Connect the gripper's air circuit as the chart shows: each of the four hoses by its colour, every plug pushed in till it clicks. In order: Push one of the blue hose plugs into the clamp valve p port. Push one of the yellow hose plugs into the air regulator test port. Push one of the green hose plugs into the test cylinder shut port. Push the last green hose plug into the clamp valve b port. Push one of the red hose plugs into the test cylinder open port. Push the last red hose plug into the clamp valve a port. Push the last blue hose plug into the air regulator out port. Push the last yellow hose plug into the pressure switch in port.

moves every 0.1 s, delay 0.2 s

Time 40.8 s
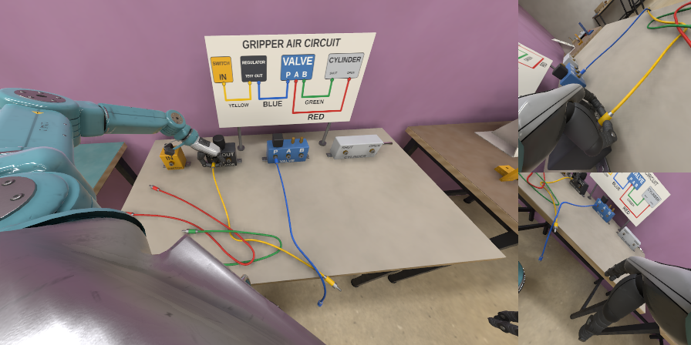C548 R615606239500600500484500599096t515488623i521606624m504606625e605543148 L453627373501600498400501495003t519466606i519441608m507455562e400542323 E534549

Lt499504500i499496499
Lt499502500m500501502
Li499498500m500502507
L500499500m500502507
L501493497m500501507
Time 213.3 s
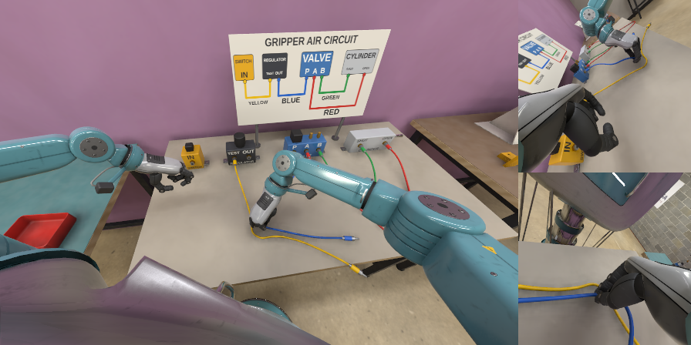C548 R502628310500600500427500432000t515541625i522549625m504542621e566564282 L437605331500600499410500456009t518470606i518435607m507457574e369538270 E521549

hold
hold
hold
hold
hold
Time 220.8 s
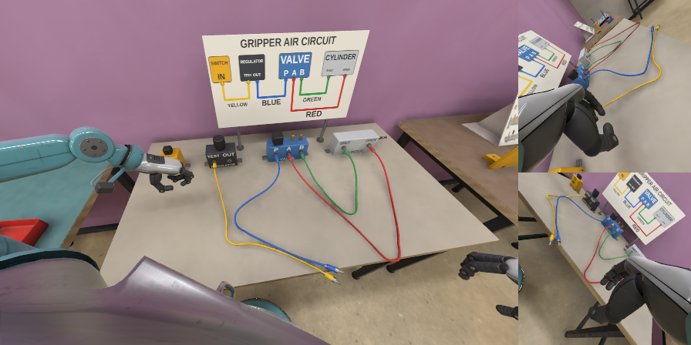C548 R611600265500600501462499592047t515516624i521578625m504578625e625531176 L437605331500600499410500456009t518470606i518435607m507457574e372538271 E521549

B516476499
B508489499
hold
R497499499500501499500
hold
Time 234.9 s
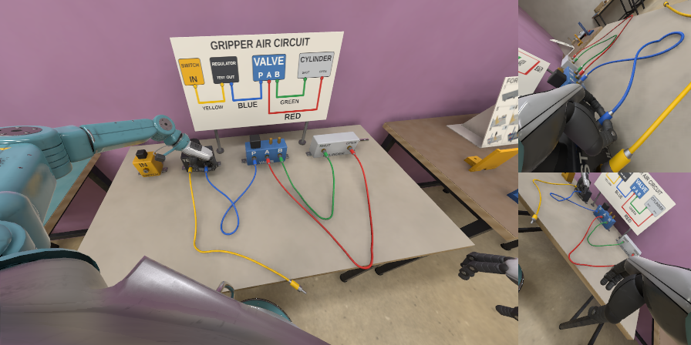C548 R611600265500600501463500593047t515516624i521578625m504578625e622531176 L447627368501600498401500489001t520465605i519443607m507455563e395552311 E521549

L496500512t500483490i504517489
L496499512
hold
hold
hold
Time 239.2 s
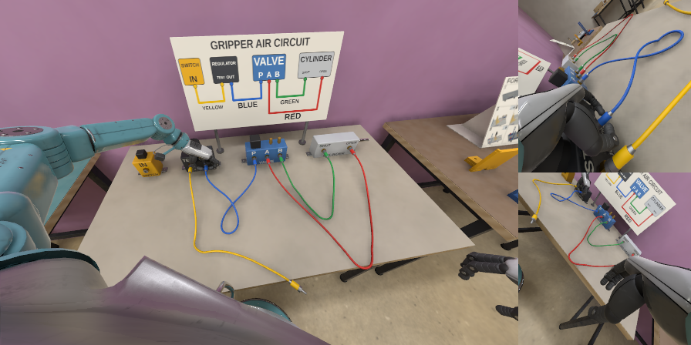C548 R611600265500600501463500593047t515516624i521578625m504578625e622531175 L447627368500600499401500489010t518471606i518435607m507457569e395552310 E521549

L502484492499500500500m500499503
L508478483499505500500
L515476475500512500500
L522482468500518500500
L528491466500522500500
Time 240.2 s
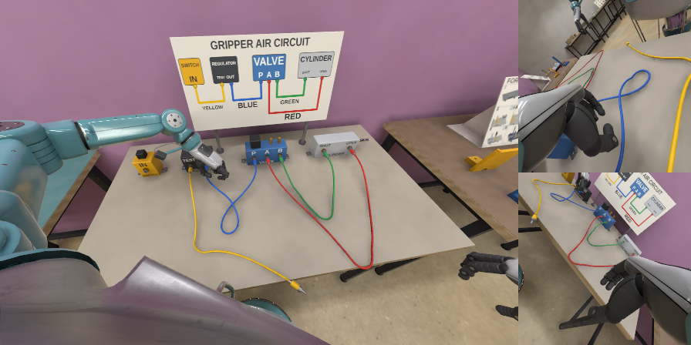C548 R611600265500600500463500593047t515516624i521578625m504578625e622531175 L464616345499600498406500534011t518471606i518435607m507456574e394549311 E521549

L530500464500525500500
L530500464500524500500
L530500464500524499500
L530500464499524499500
L530500464499524500500
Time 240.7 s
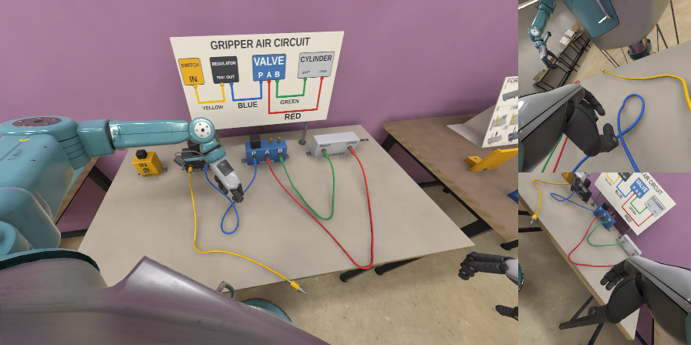C548 R611600265500600500463500593047t515516624i521578625m504578625e622531175 L479616326499600499430500571011t518471606i518435607m507456574e405552318 E521549

L530500464500524500500e537504516
L530500464500524500500
L530499464500524500500
L530500464500524499500
L529500465500524499500
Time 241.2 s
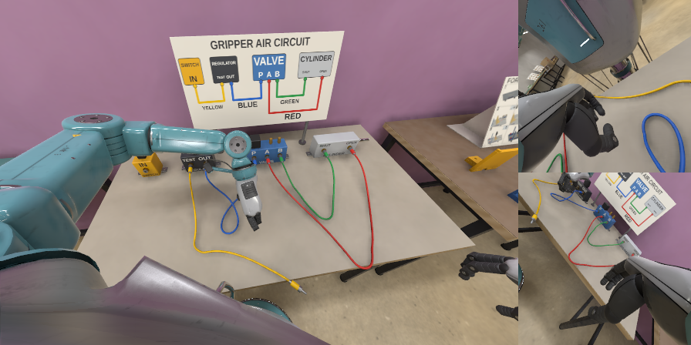C548 R611600265500600500463500593047t515516624i521578625m504578625e622531175 L495616307499600499467501595011t518471606i518435607m507456574e425555325 E521549

L529500464499524500500e552504503
L530500464499524500500
L530500464500525499500
L529500464500525499500
L529501464500524500500
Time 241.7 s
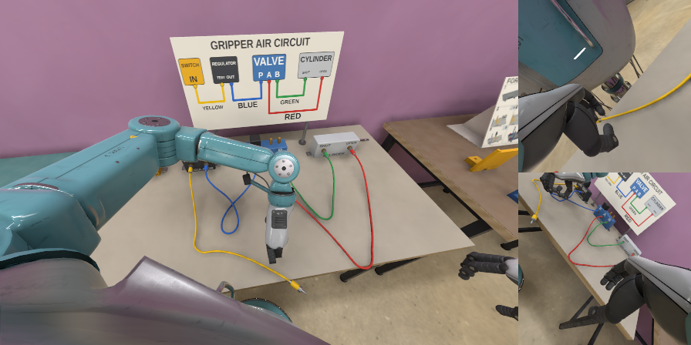C548 R611600265500600500463500593047t515516624i521578625m504578625e622531175 L511617289499600499511501599011t518471606i518435607m507456574e453558326 E521549

L528504465500523500500
L526507467500522499500
L519511476500516499500e534513478
L511513486500509499500e517519482
L505510494500504500500e506515490
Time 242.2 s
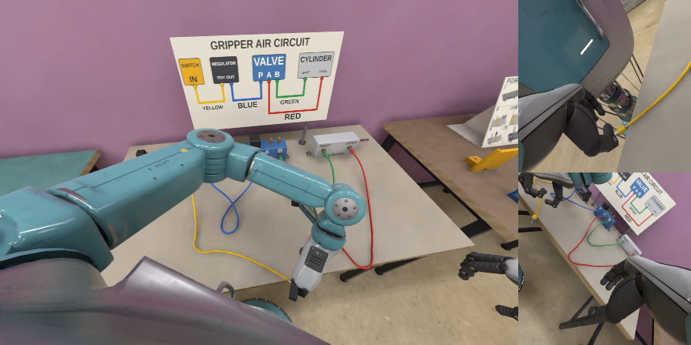C548 R611600265500600500463500593047t515516624i521578625m504578625e622531175 L526619271500600499551501586011t518471606i518435607m507456574e479563316 E521549

hold
hold
L500500500
hold
hold
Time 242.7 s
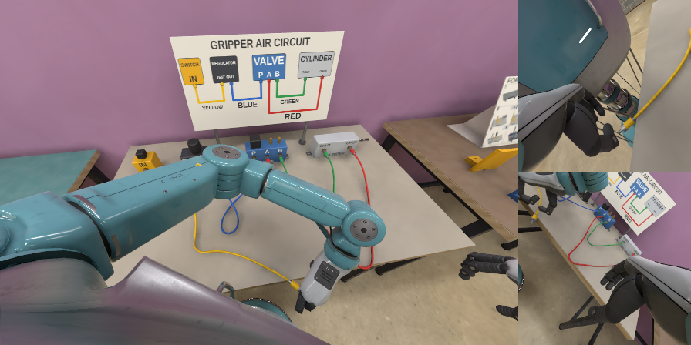C548 R611600265500600501462500593047t515516624i521578625m504578625e622531175 L528622268499600499556501583011t518471606i518435607m507456574e481566313 E521549

hold
L499502500503500499500
L497504500506501499500e499504498
L496506500510501498500e499509496
L495508499512501498500e499511494
L494510499515501498500e500511494
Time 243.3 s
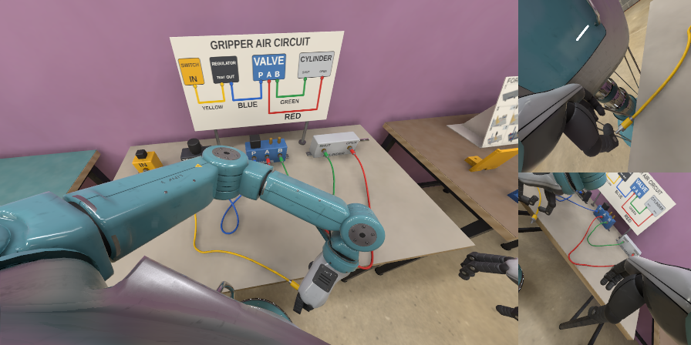C548 R611600265500600501463500593047t515516624i521578625m504578625e622531175 L527623269501600507557493582011t518471606i518435607m507456574e480568313 E521549

L494511499516501498500e501511493
L494511500515501497500e500513492
L495511501514501497500e499514491
L497514503511500498500e497516490
L499516505507500499500e495517491
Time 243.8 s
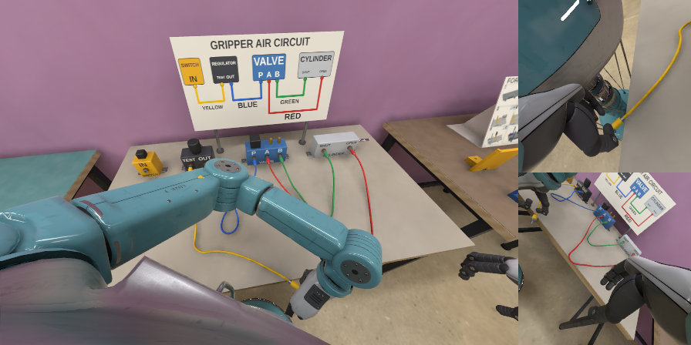C548 R611600265500600501463500593047t515516624i521578625m504578625e622531175 L524629270506594533557470576011t518471606i518435607m507456574e480574309 E521549

L500516506e494515493
L500514506e494511495
L500510505e496506497
L501507503
L501504501
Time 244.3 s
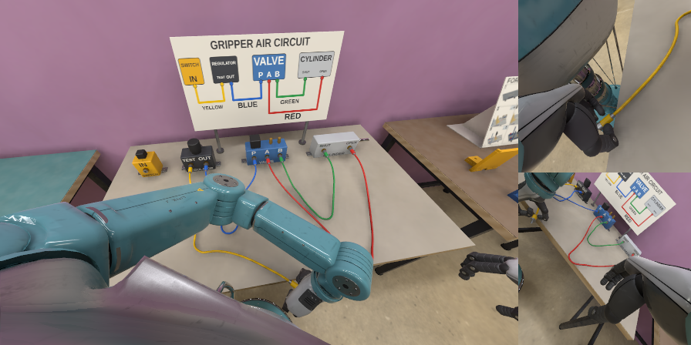C548 R611600265500600501463500593047t515516624i521578625m504578625e622531175 L524636273506592539557465574011t518471606i518435607m507456574e478581305 E521549

hold
hold
L500500500t500497500i500502500
Lt500495500i501504500
Li501504500
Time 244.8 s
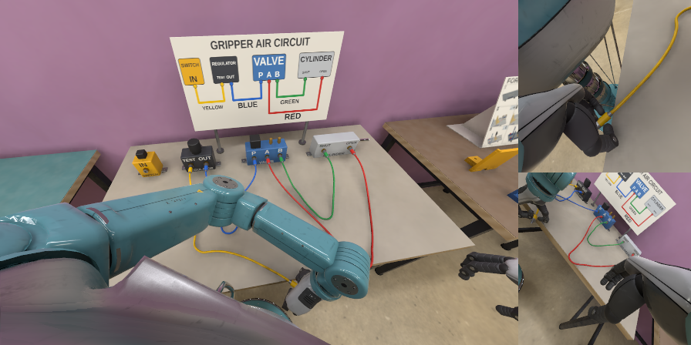C548 R611600265500600501463500593047t515516624i521578625m504578625e622531175 L524637273507592539557465574010t518471606i518435607m507456574e477581305 E521549

Li501504500
Li500504500
Lt500499500i500502500
Lt500499499i500503499
Lt501492495i502509494m500500497
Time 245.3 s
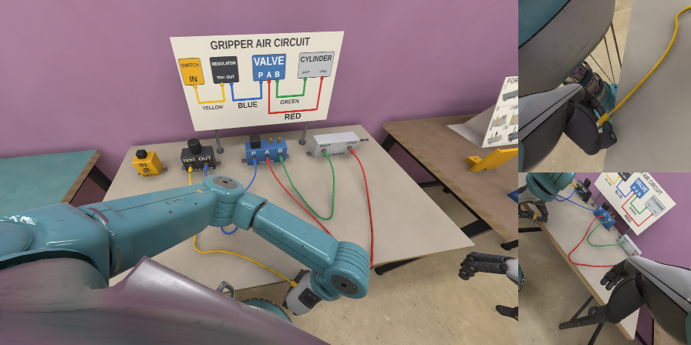C548 R611600265500600501463500593047t515516624i521578625m504578625e622531175 L524637273507592539557464574003t518467606i518440608m507456574e477581305 E521549

Lt502485491i503515490
Lt502484491i503515490m500500497
Lt502483491i503516491m500500497
Lm500500497
Lm500500497
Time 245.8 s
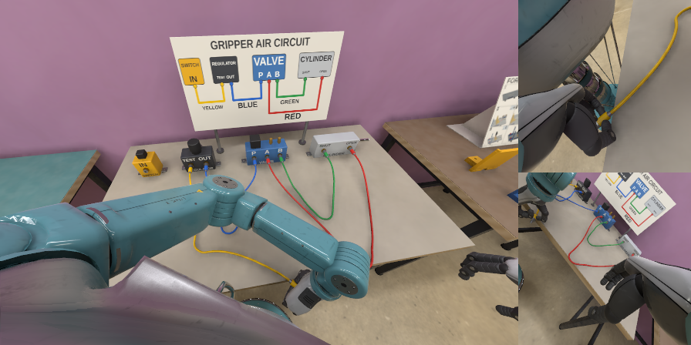C548 R611600265500600501463500593047t515516624i521578625m504578625e622531175 L524637273507592539557464574000t518464604i519442606m507456570e477581305 E521549

Lm500500497
hold
Lm500500497
L500496500498500500500
L499489501495501501500m500500497
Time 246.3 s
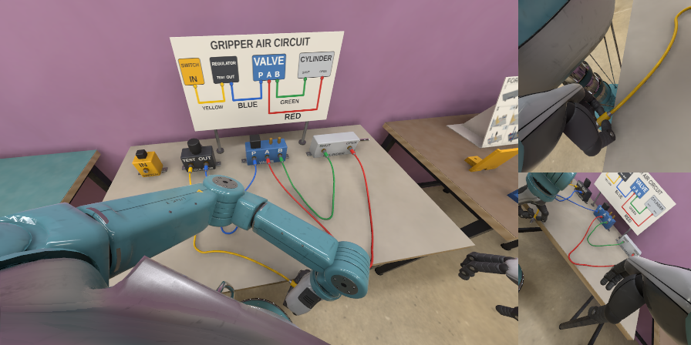C548 R611600265500600501463500593047t515516624i521578625m504578625e622531175 L524637273507592539557465574000t518464605i519442607m507456566e477581305 E521549

L497478503491501502500
L495469505487501503500e494485515
L491467508486497503500e489477523
L484471511488490502500e479477526
L478479514491485501500e468487523
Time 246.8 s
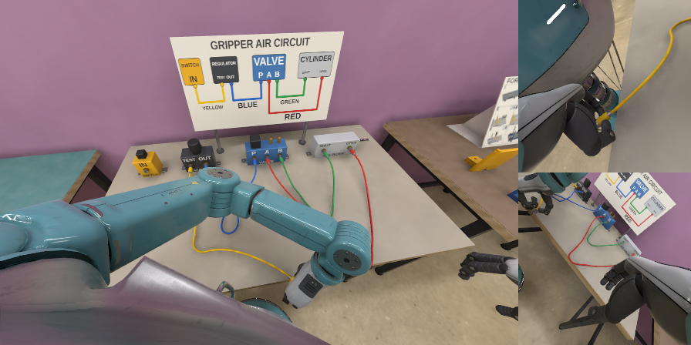C548 R611600265500600501463500593047t515516624i521578625m504578625e622531175 L522626274504597522557479579000t518464605i519442607m507456563e474575311 E521549

L475486516494482501500
L474490516495481500500
L473492516496481500500
L473493516497481500500
L474494516498481500500
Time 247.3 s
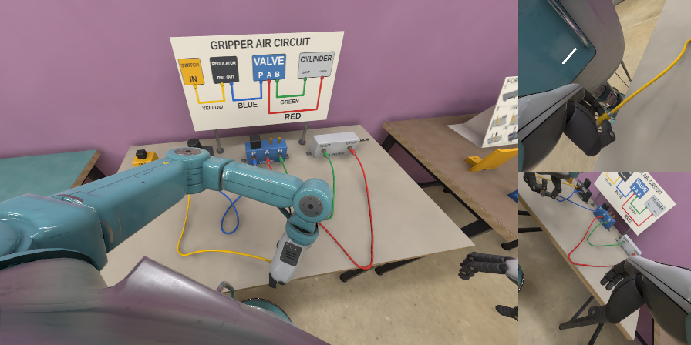C548 R611600265500600501462500593047t515516624i521578625m504578625e622531175 L509618282499599511530490595000t518464605i519442607m507456563e454572320 E521549

L474494516498481500500
L473493515497481499500
L473493515497481499500
L472495516498481499500
L471496516498481499500
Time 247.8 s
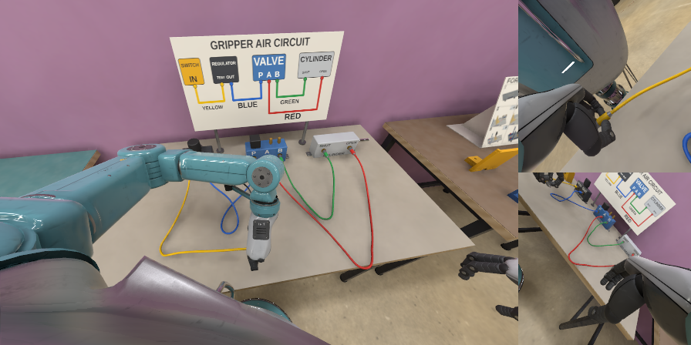C548 R611600265500600501462500593047t515516624i521578625m504578625e622531175 L494614290497600506495494600000t518464605i519442607m507456563e429570321 E521549

L470496516498481499500
L469496516499481499500
L468497516499481500500
L467498516499481500500
L466498516499481499500
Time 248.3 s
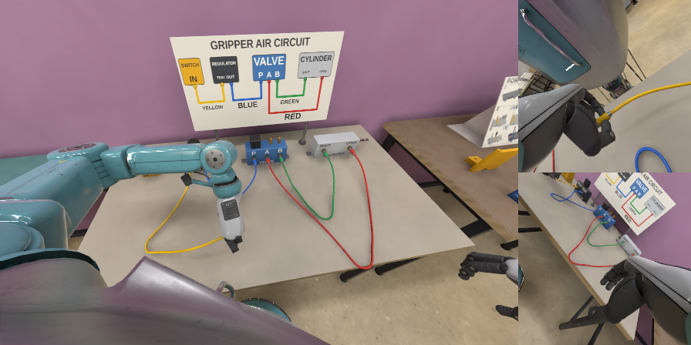C548 R611600265500600501462500593047t515516624i521578625m504578625e622531175 L478612298498600502461497592000t518464605i519442607m507456563e404564313 E521549

L465499516499481499500
L464500516499481499500
L463501516500481499500
L462501516500482499500
L462502516500482500500
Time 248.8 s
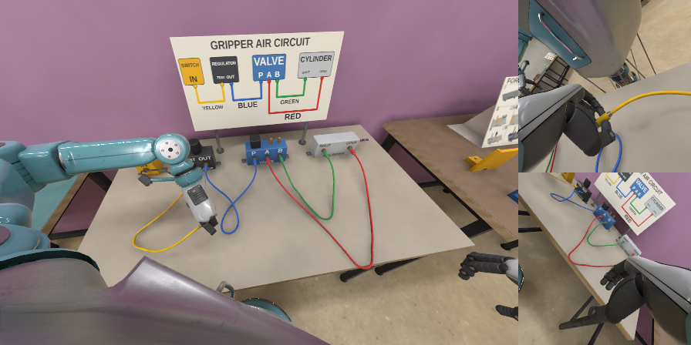C548 R611600265500600501463500593047t515516624i521578625m504578625e622531175 L460612306499600500432499573000t518464604i519442607m507456563e383551298 E521549

L461502516500482500500
L460503516500482500500
L460504516500482500500
L459504516500482500500
L459505515500482500500
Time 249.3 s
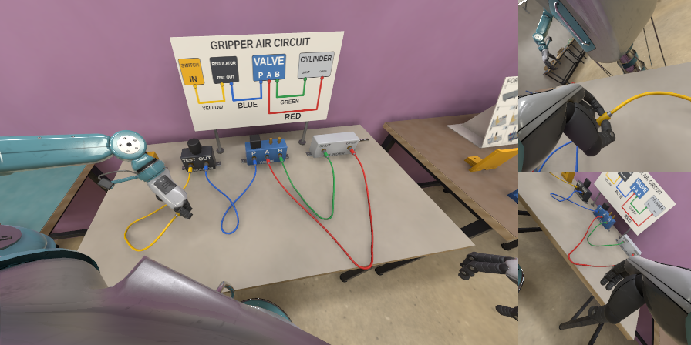C548 R611600265500600501463500593047t515516624i521578625m504578625e622531175 L439613315500600500412500547000t518464604i519442607m507456563e374536284 E521549

L459504515500482500500
L458505515500482500500
L458505516500482501500t503484492i504517489m500499500e497492488
L459505516500483501500e497497489
L459506517501483500500
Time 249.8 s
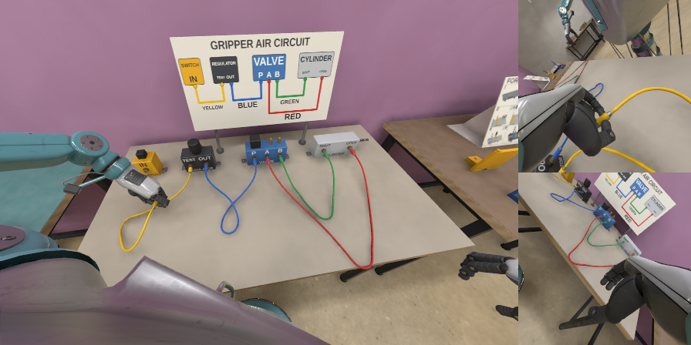C548 R611600265500600501463500593047t515516624i521578625m504578625e622531175 L417615323500600500401500515000t518464605i519442607m507456563e371527276 E521549

L458508518501482500500
L461512521500484500500
L468518526500489501500
L477521527500493501500
L486519522
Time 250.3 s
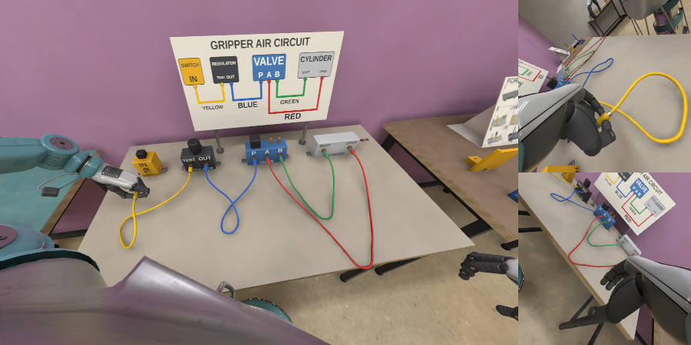C548 R611600265500600501462500593047t515516624i521578625m504578625e622531175 L397621333500600500401500487000t518464605i519442607m507455563e371531277 E521549

L494513514
hold
L500501501
hold
hold
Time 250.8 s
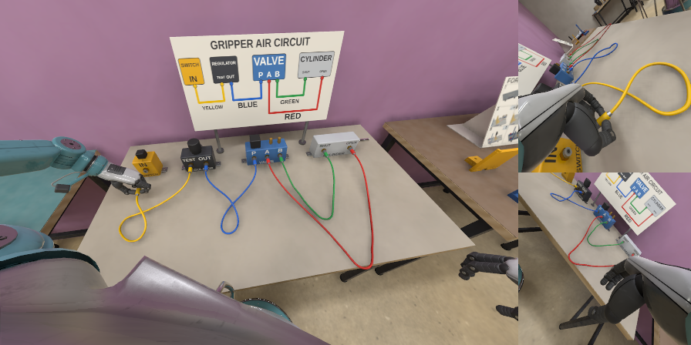C548 R611600265500600501463500593047t515516624i521578625m504578625e622531175 L393626340500600500401500484001t518464605i519442607m507455563e373537283 E521549

hold
hold
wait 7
L498501509499501499500
L496501519498502499500
L496501526498502499500
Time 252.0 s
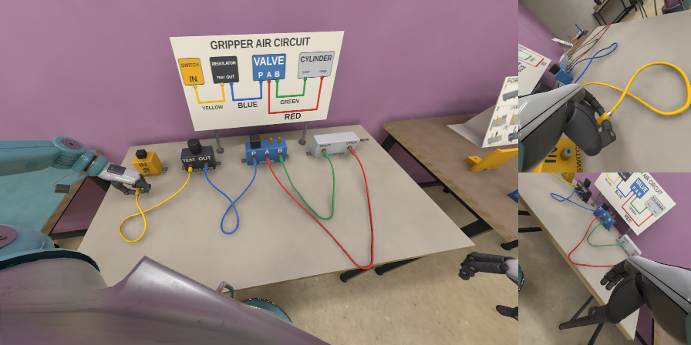C548 R611600265500600501463500593047t515516624i521578625m504578625e622531175 L393626341500600500401500485001t518464605i519442607m507455563e373538284 E521549

L495501527498502500500
L496500524
L497500519499501500500
L498500514
L499501510
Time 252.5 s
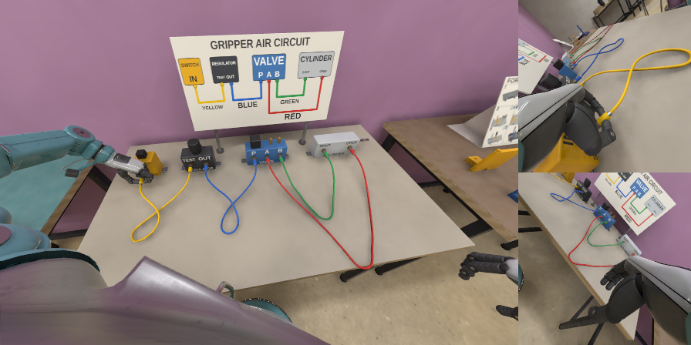C548 R611600265500600500463500593047t515516624i521578625m504578625e622531175 L391627353501600497401501488001t518464605i519442607m507455563e380548294 E521549

L499500508
L499500507
L499500506
hold
L499499503t500484492
